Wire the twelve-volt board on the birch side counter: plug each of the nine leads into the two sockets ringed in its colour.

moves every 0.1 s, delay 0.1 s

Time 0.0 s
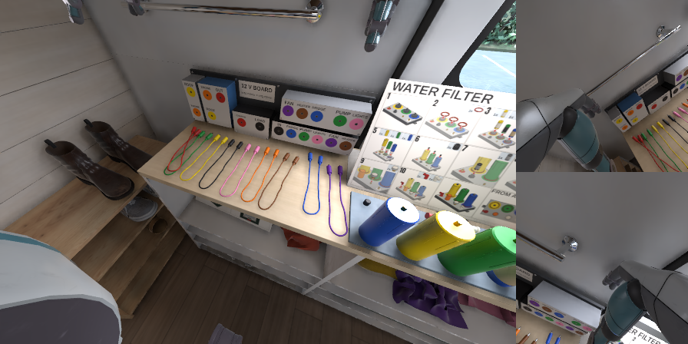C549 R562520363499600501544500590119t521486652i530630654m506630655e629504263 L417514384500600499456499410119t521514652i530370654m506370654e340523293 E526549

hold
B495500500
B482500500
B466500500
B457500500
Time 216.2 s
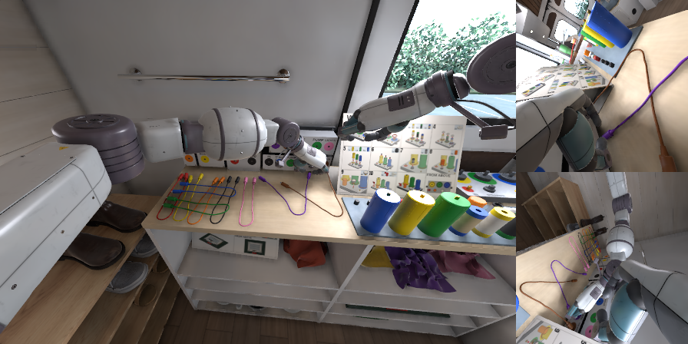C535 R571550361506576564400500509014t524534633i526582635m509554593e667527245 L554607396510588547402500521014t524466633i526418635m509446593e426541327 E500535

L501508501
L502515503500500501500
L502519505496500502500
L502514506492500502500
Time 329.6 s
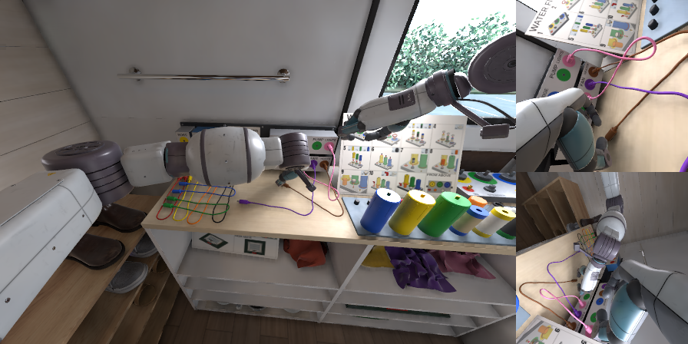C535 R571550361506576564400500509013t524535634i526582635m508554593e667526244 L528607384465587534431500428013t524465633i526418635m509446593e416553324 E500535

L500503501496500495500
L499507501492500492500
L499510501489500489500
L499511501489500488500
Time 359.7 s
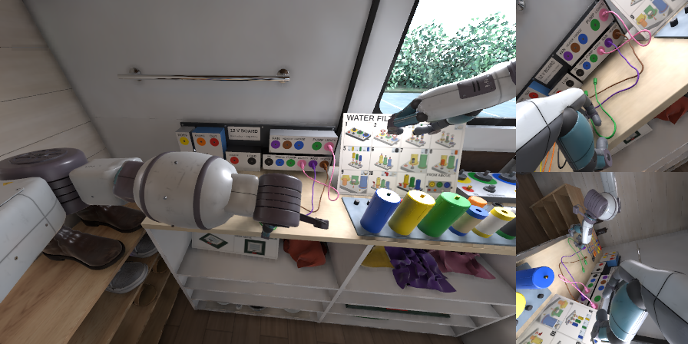C535 R595543354506576564400501509013t524535634i526582635m508554593e672532228 L506610334479598502491500400014t524466633i526417635m508446593e400554318 E500535

L500480500e500485502
L500483500e500483502
L500488500e500483502
L500493500e500488501
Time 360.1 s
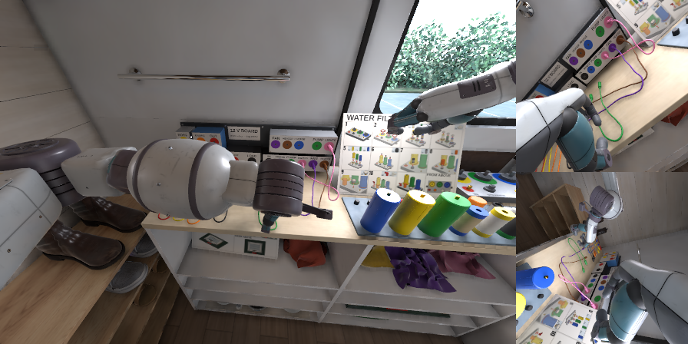C535 R595542353506576564400501509013t524535634i526582635m508554593e672532228 L506604335479598502491500400014t524466633i526417635m508446593e400549319 E500535

hold
hold
hold
R493506504499501500500 L493496503500503501500
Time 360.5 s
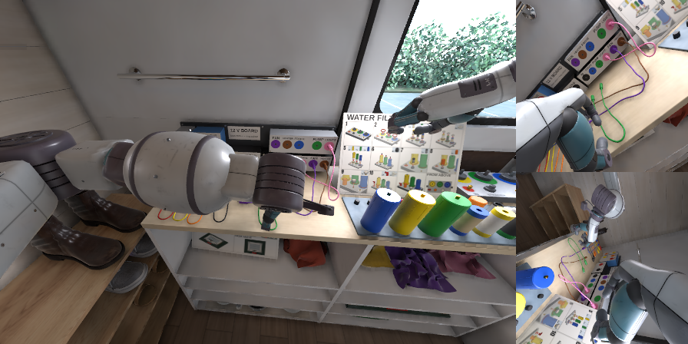C535 R595542353506576564400501509013t524535634i526582635m508554593e672532228 L506602334479598502491500400014t524466633i526417635m508446593e400546319 E500535

R485513508499502500500 L485491507500507502500
R474521512498504500500 L477487510501511503500
R467526515498505500500 L473485511501514504500
R462530518498506500500 L469482513501517505500e459481476
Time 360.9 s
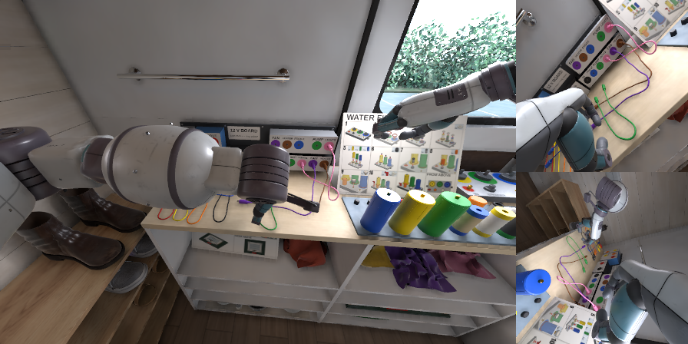C535 R588548357509578562401501513013t524534634i526582635m508554593e671531232 L500598337476597505480500402014t524466633i526417635m508446593e393543316 E500535

R460534520498507501500 L465480515502518505500e454481470
R458535521497507501500 L463479515502518505500e454482467
R457536521497507501500 L462480514502519505500
R457535521498507500500 L462479515503519505500
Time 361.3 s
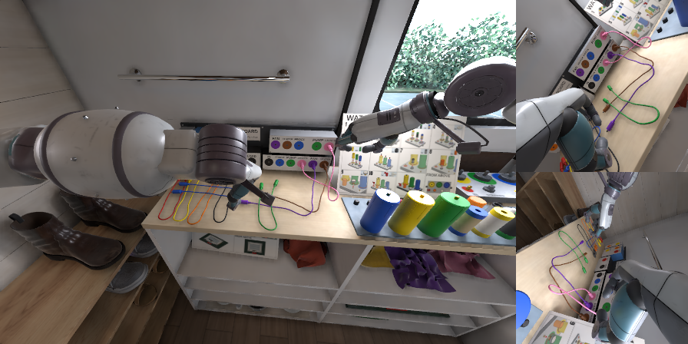C535 R570564366514581557403500524013t524534634i526582635m508554593e665528251 L484589345471594515453500412014t524466633i526417635m508446593e371535302 E500535

R458535521498507501500e480494543 L462479515504519505500
R458535521498506501500 L462479515504519505500
R458535521498506501500 L462479515504519504500
R458536521498507501500 L462479515504519504500e466493457
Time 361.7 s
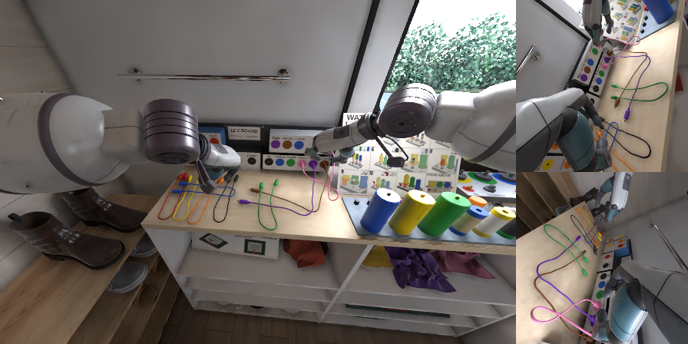C535 R553578375518583552405500533013t524534634i526582635m508554593e656527269 L468580351471591529431500428014t524466633i526417635m508446593e355533285 E500535

R458535522498507501500 L461480515504519504500
R458534521498507501500 L461479515504519504500
R459535521498507501500 L461479515505519503500
R461532520498506501500e466511539 L461479515505519503500
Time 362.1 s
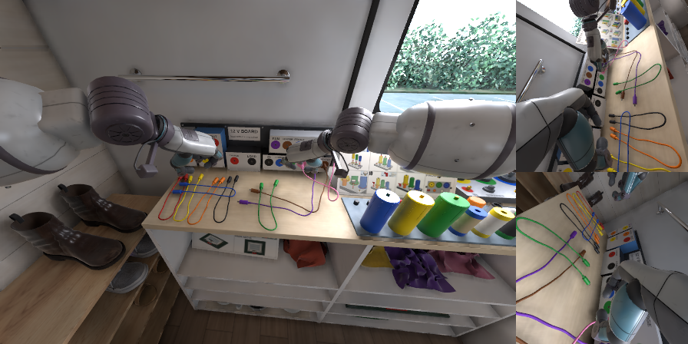C535 R539591382522585547409501541013t524534634i526582635m508554593e647530283 L455573357474588540416500446014t524466633i526417635m508446593e347532273 E500535

R465529518498506501500e469509533 L461480515505519503500
R474521514499505501500 L461480515506519502500
R482515510500503501500 L460479515506519502500
R487512507500502501500 L460480515506518502500
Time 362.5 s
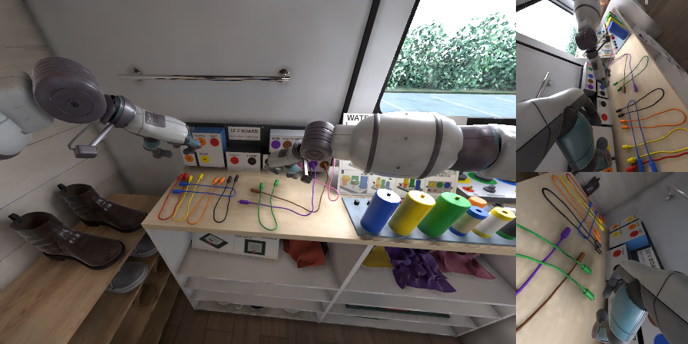C535 R526602389524587543412501548013t524534634i526582635m508554593e634534297 L440565364485584552404500471014t524466633i526417635m508446593e339533259 E500535

R489509506 L462480515506518501500
R492506504500501500500 L466483514505517501500
L470485512504514501500e497500493
L478488509503511501500e498498496
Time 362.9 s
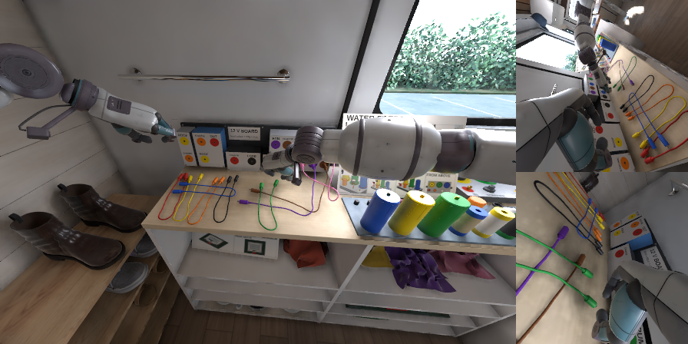C535 R522605391525587542413501549013t524534634i526582635m508554593e630536301 L425557370498579561400501495014t524466633i526417635m508446593e336535251 E500535

L485491506503508501500
L488493505502506501500
L488494505502505500500
L492497504
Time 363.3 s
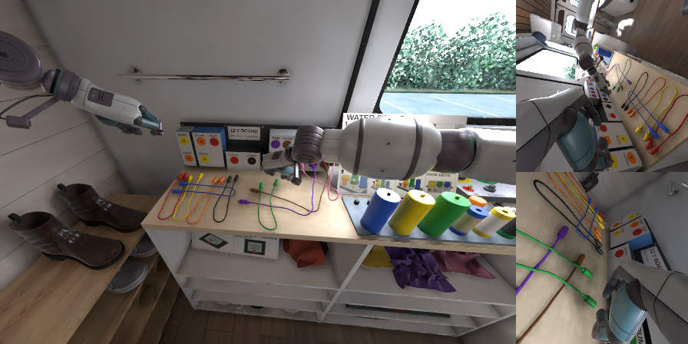C535 R522605391524587542413500549013t524534634i526582635m508554593e630536301 L418552373505577564400500508014t524466633i526417635m508446593e335534250 E500535

L497499501500502500500
hold
hold
hold
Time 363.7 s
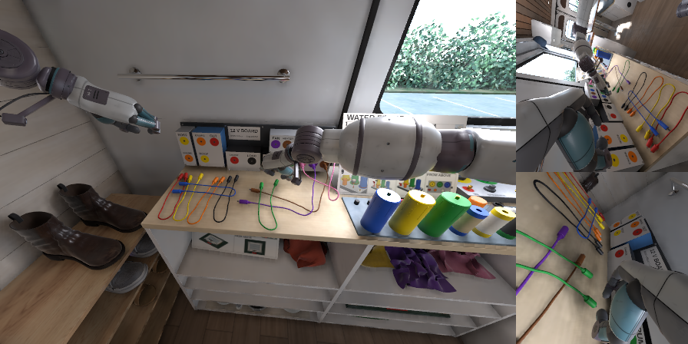C535 R522605391524587542413500549013t524534634i526582635m508554593e630536301 L418552373506577564400500509014t524466633i526417635m508446593e335534250 E500535

hold
R499507498
R498514497499501501500
R498517497495501504500
R498513498491501506500e500501500
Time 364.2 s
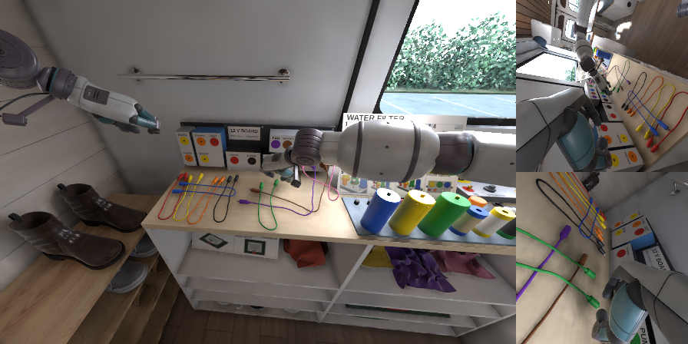C535 R522608390524588542413500550013t524534634i526582635m508554593e630538301 L418552373506577564400500509014t524466633i526417635m508446593e335534251 E500535

R499511498487501508500
R498509497485500508500
R499508498486500508500
R499507498489500507500
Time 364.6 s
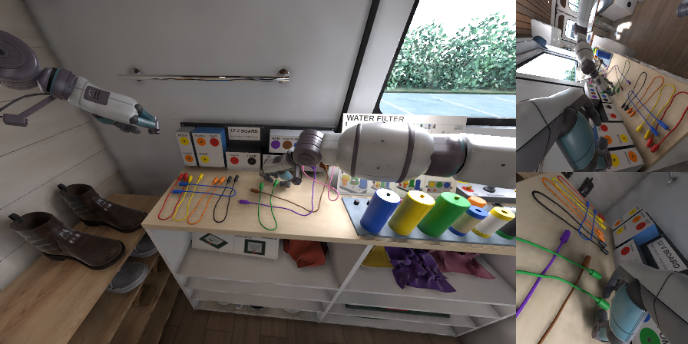C535 R521613389514596525414500551013t524534634i526582635m508554593e629539302 L418552374506577564400500509014t524466633i526417635m508446593e335534251 E500535

R500507498492500505500
R500507498495500502500
Rt500499500
Rt500501500i500500502
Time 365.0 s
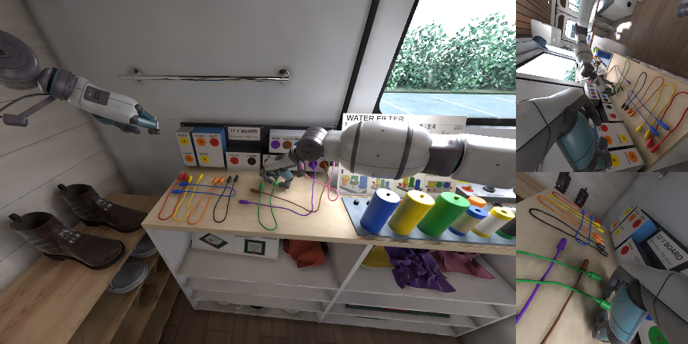C535 R520613388508598516414499551013t524535633i526581634m508554593e629540302 L418552374506577564400500509014t524466633i526417635m508446593e335534251 E500535

Rt500504500i500497501
hold
R500507498499499499500t500504500i500497501
Ri500497501
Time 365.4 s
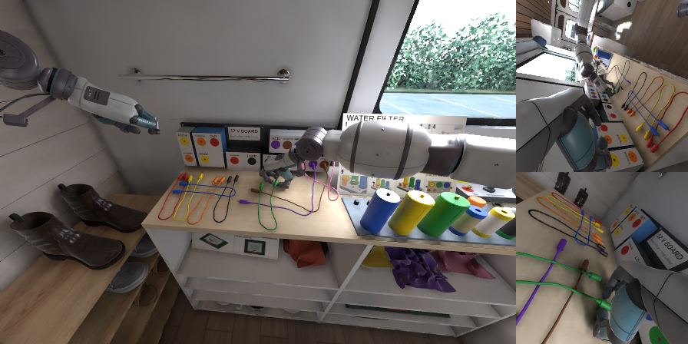C535 R520613388508599515414499551008t524538633i526579634m508554593e629541302 L418552374506577564400500509014t524466633i526417635m508446593e335534251 E500535

Ri500497502
R501506499500500499500
Rt500502501i500497502
Rt500503500i500497501
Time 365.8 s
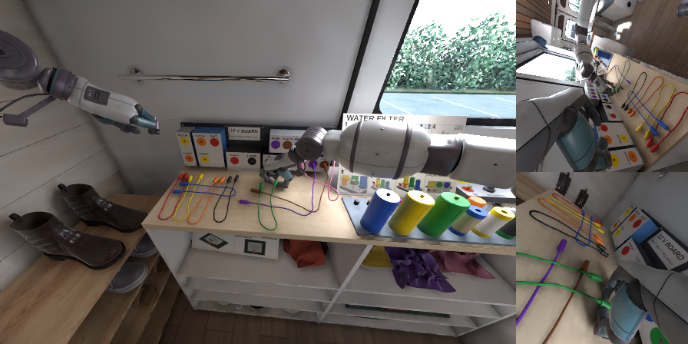C535 R520613388507599515414499550005t524540633i527576634m508554593e629541302 L418552374506577564400500509014t524466633i526417635m508446593e335534251 E500535

Rt500504500i500497501
Ri500497501
Rt501499500i500500501
Rt501501499i500499500m500500498
Rt501503498i500497499m500499496
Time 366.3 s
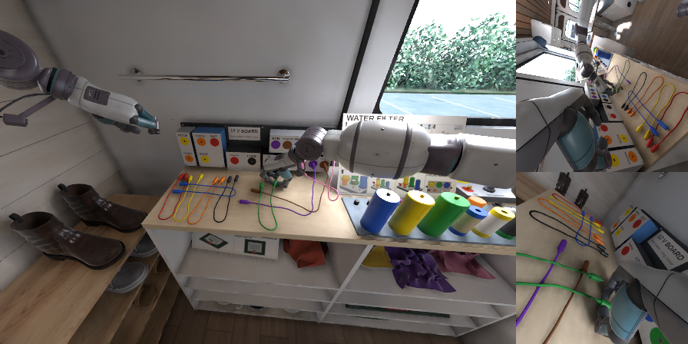C535 R520613388508599515414499550002t524542633i527574634m508554593e629541302 L418552374506577564400500509014t524466633i526417635m508446593e335534251 E500535

Rt501504498
R502506499m500500496
Rm500500496
Ri500496500m500500496
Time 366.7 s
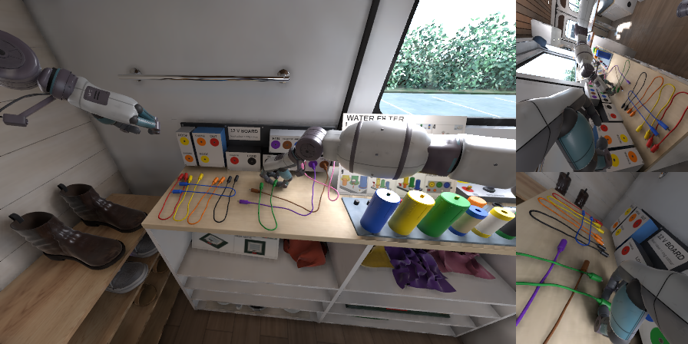C535 R520614388507599515414499550001t524543632i527574633m508553588e629541302 L418552374506577564400500509014t524466633i526417635m508446593e335534251 E500535

Rm500500496
R502506499501500499500m500500496
R502506499506500495500m500500496
R502506498511500492500m500500497e500493500
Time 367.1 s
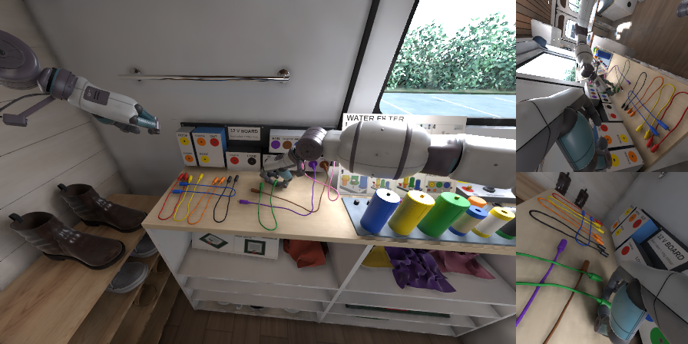C535 R520614388508598516414498551000t524543632i527574633m508553583e629540302 L418552374506577564400500509014t524466633i526417635m508446593e335534251 E500535

R502505498515500490500m500501497
R502505499516500489500
R501506499516500489500
R501506499516500490500t500504499m500502499
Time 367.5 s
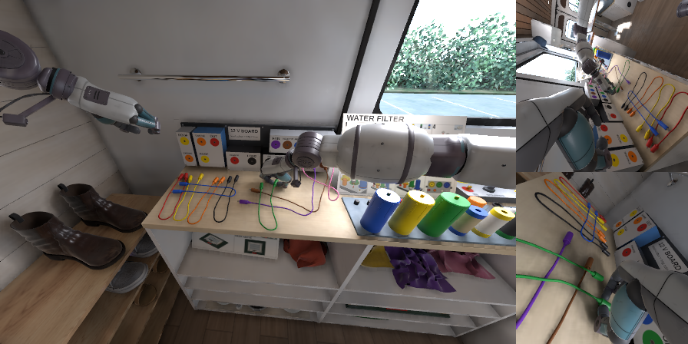C535 R520613388518593533414499551001t524543632i527573633m508554579e629539302 L418552374506577564400500509014t524466633i526417635m508446593e335534251 E500535

R501506499516500490500
R502505500516499490500
R501505500516500489500e497509503
R502505501516500490500
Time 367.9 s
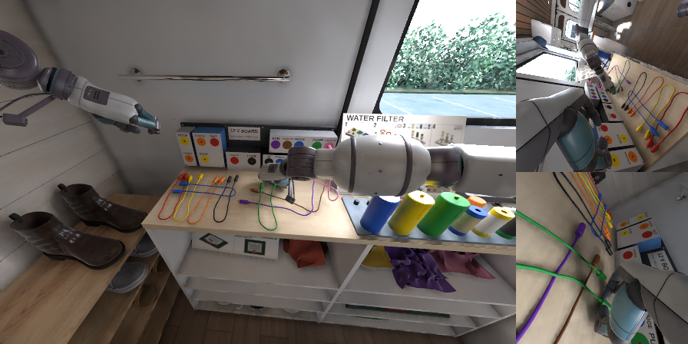C535 R520612388529580552413499550002t524542632i527573633m508556578e629542302 L418552374506577564400500509014t524466633i526417635m508446593e335534251 E500535

R501505501511500493500
hold
hold
hold
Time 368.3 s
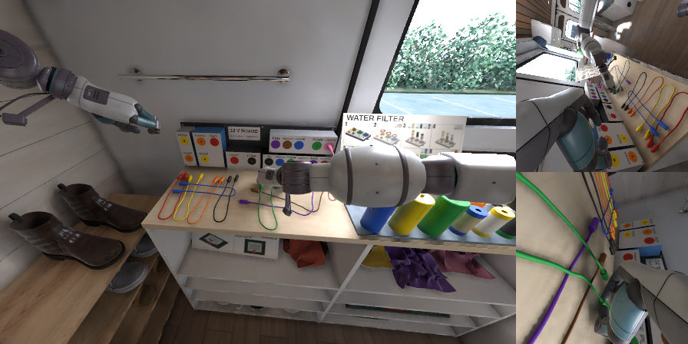C535 R520612389536569563413499550002t524542632i527573633m508556578e627545303 L418552374506577564400500509014t524466633i526417635m508446593e335534251 E500535

R502499502t501509497i501493498m500499502
R502494501t502515493i502488495
R501488502t503517492i503485493m500500501
R500483500t502514494i502487494m500500499
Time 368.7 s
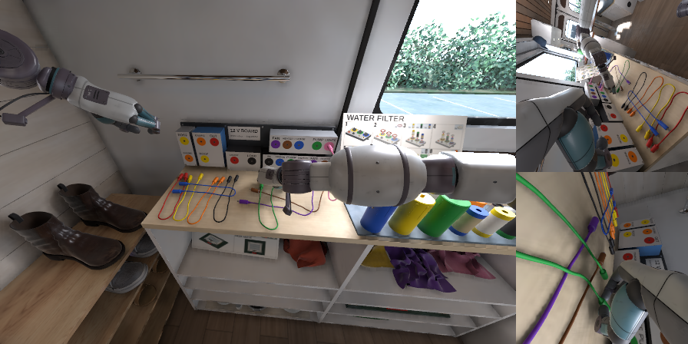C535 R521610388536569563413500550001t523543633i527573634m508555580e628543302 L418552373506577564400500509014t524466633i526417635m508446593e335534250 E500535

R500481500t502510496i502491496m500501497e500486500
R500482500t502508497i501493497
R500483500m500500499
R500483500
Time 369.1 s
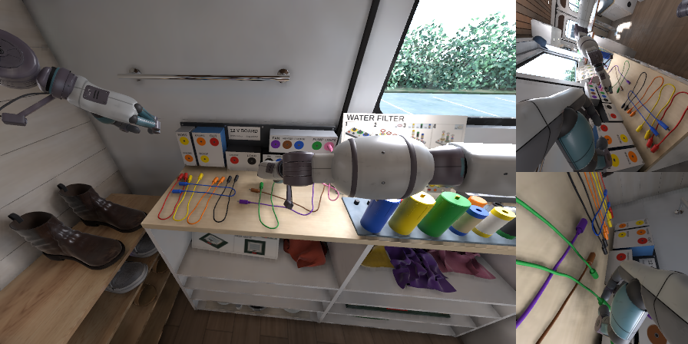C535 R521603389536568563413500550001t523543633i527573635m508556577e628539302 L418552373506577564400500509014t524466633i526417635m508446593e335534251 E500535

R500483500
R500484501499500500500
R503487502497499499500
R507490504493496498500
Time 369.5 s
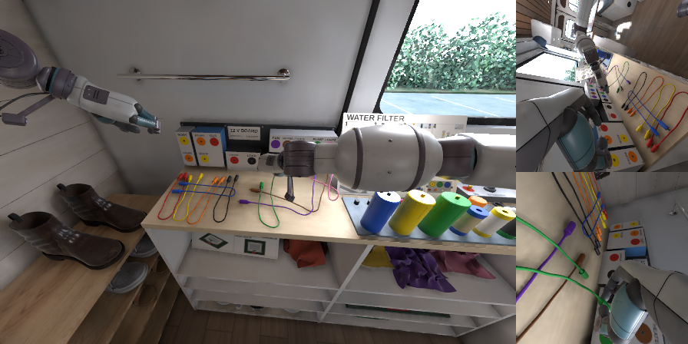C535 R521596389536569563413500550001t523543633i527573635m508556578e629535302 L418552373506577564400500509014t524466633i526417635m508446593e335534250 E500535

R512496506489494497500e504479495
R515502508487492497500i502492496m500500501e503477495
R516506509485491496500t502510496i502490495
R517506510485491495500t502512495i502488494
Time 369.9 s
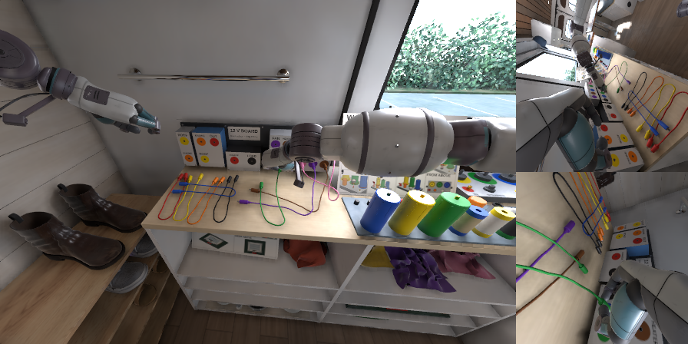C535 R526596391534576555409511541000t524543633i528572635m508556578e630527300 L418552374506577564400500509014t524466633i526417635m508446593e335534251 E500535

R516505510485491494500t502514493i502487492
R515506509485490493500t503516492i503485491
R514506508486491493500t503517491i503484490
R513506508488492493500
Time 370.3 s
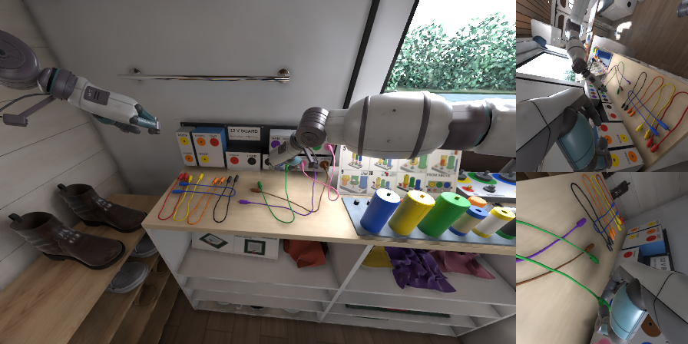C535 R532599394534583544407526524000t523544633i529572635m508556579e626523302 L418552374506577564400500509014t524466633i526417635m508446593e335534250 E500535

R510505506490494494500t503517492i502482490
R508504504493495495500e490496507
R505502503495497496500e492496505
R503501502497498497500t503514494i503486492m500500499
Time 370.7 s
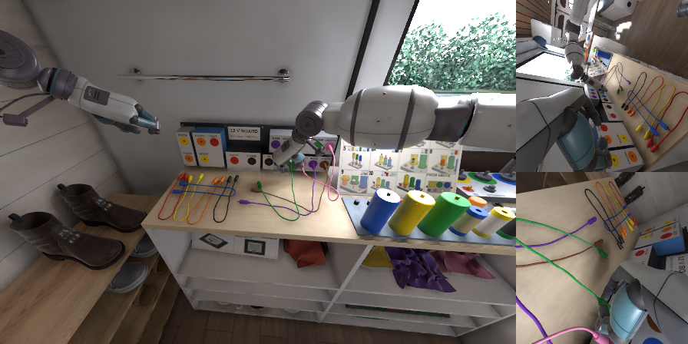C535 R536601396538585536407536512000t523544633i527572635m508556579e623522305 L418552374506577564400500509014t524466633i526417635m508446593e335534250 E500535

Rt503510496i502489494m500501498
Rt503508497i502492495m500500499
R501500500t502508497
Rm500500501
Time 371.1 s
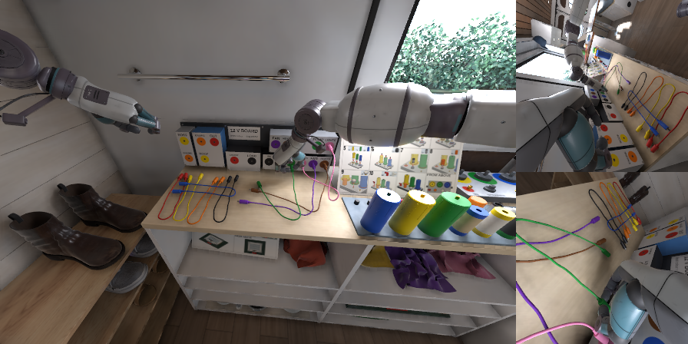C535 R537601396539585535408537510001t524543633i527572635m508556577e622522305 L418552373506577564400500509014t524466633i526417635m508446593e335534250 E500535

hold
hold
R499500505502500500500
R499500509503500499500
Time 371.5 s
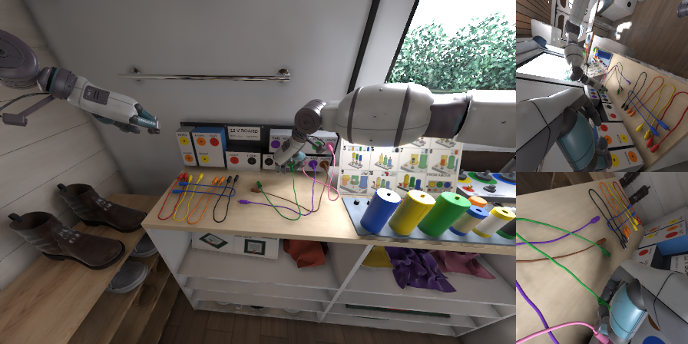C535 R537601397539585536408537511001t524543633i528572635m508556578e622522305 L418552374506577564400500509014t524466633i526417635m508446593e335534250 E500535

R499500510503500499500
R500500509502500500500
R500500508
R500500506
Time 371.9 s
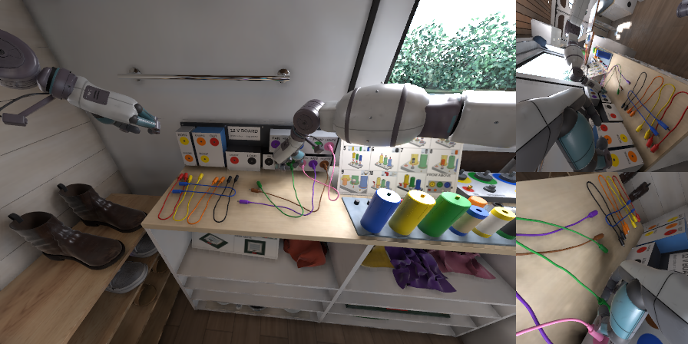C535 R537601401539584538408538512001t524543633i528572635m508556578e621523306 L418552373506577564400500509014t524466633i526417635m508446593e335534250 E500535

hold
R500500501
hold
hold
R500500503
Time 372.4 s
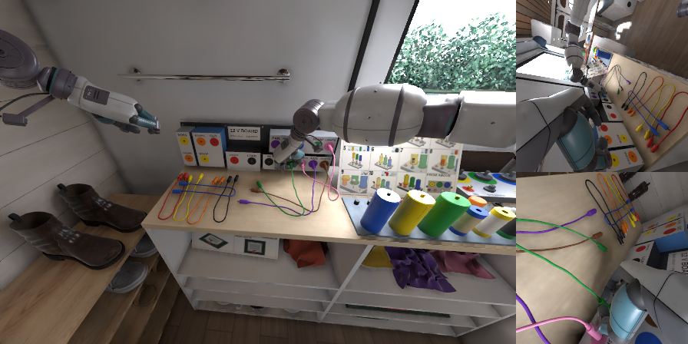C535 R537601402539584538408537512001t524543633i528572635m508556578e620523307 L418552374506577564400500509014t524466633i526417635m508446593e335534251 E500535

R500500505
R501500505t502509496i501491495
Rt502511495i502489494
Rt502513494i502487493
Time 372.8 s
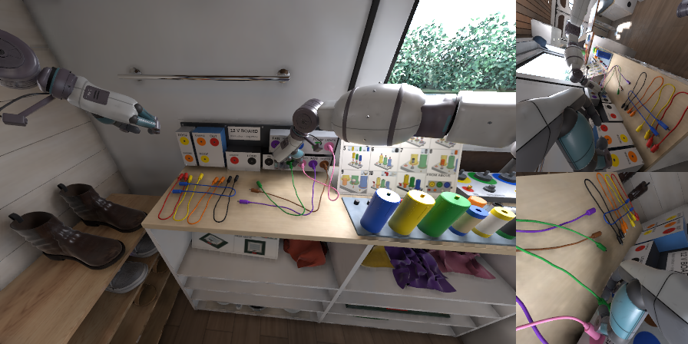C535 R537601403539584538408537512001t524543633i528572635m508556578e620523307 L418552374506577564400500509014t524466633i526417635m508446593e335534251 E500535

Rt502515494i502486492
Rt502516493i502484491
Rt502518492i503482490
Rt503518491
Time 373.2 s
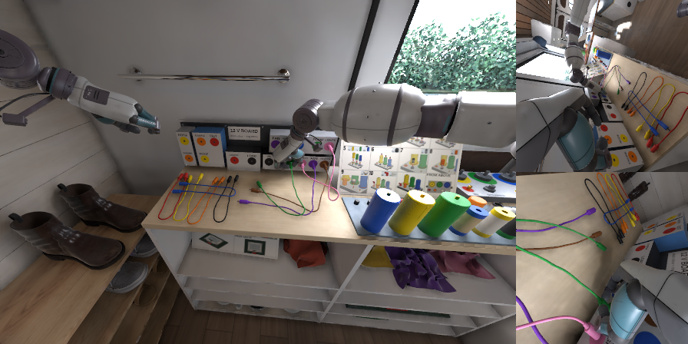C535 R537601403539584539408538512000t524543633i527572635m508556578e620523307 L418552374506577564400500509014t524466633i526417635m508446593e335534251 E500535

Rt503520490i504480488
R501501503500500500500t504527484i504475482
R501501505i504474481
R502500507t504528483i505473481
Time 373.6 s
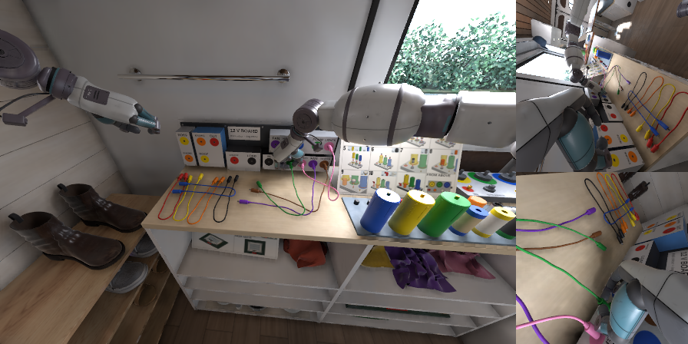C535 R537601403539584539408538512000t524544633i528572635m508556578e619523307 L418552374506577564400500509014t524466633i526417635m508446593e335534251 E500535

R502500508
R502500507i505473481
hold
R502500503
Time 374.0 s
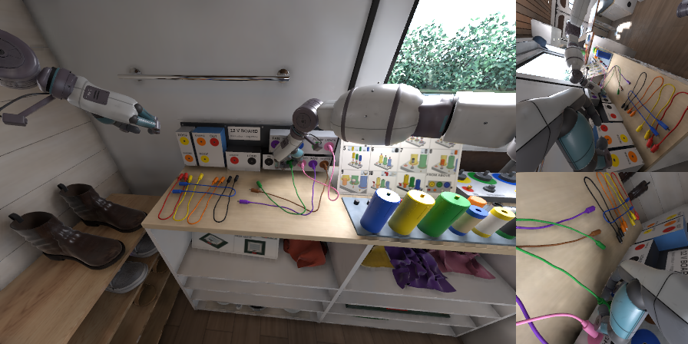C535 R537601404539584539408538512000t524544633i528572635m508556578e619524308 L418552374506577564400500509014t524466633i526417635m508446593e335534251 E500535

R502500502
hold
hold
hold
R501500502t503516492i503484490
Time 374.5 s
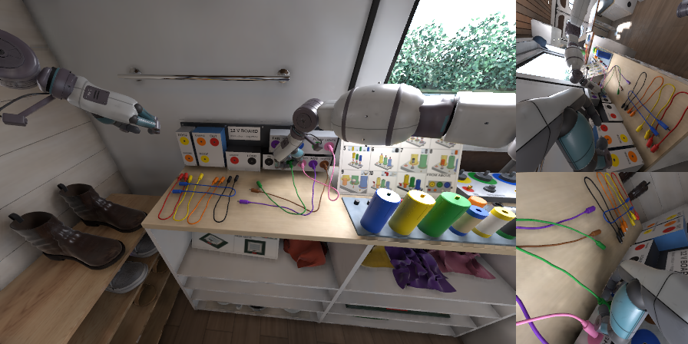C535 R537601404539583539408538512000t524544633i528572635m508556578e619524307 L418552374506577564400500509014t524466633i526417635m508446593e335534251 E500535

Rt500502499i500498499
R501501501t499499500i499500500
Rt499499500i497501500
Rt500499500i499501500
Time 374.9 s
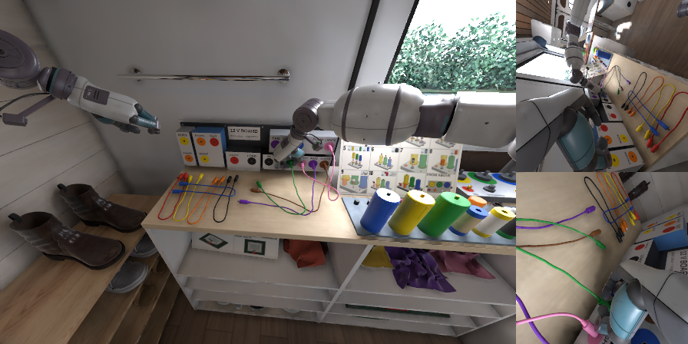C535 R537601404539583539408538512003t524542633i527574635m508556578e619524307 L418552374506577564400500509014t524466633i526417635m508446593e335534251 E500535

Rt500499500
Rt500495500i499505500
Rt501491501i499509500m500497505
Rt500491500i498509500m500496509
Rt500496500i499504500m500499510
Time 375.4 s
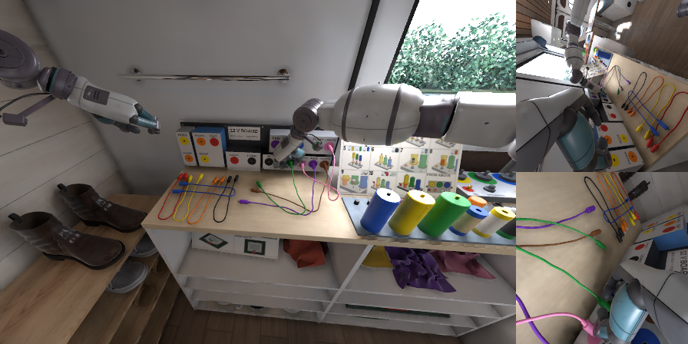C535 R537601404539583539408538512011t524536634i526580635m508554581e619524307 L418552374506577564400500509014t524466633i526417635m508446593e335534251 E500535

Rm500500509
Rm500501509
R499498500m500502510e499496500
R496491498m500503509e497490501
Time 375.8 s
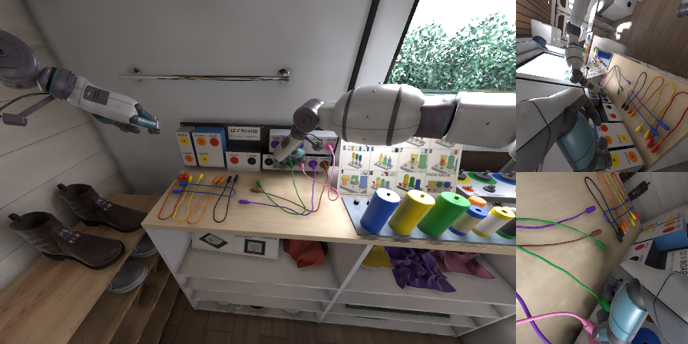C535 R537600404539583539408537511014t524534634i526583635m508553594e619523307 L418552373506577564400500509014t524466633i526417635m508446593e335534251 E500535

R492484496m500503507
R490478495m500502503
R491480494m500501497
R493484495m500499493 L500500500
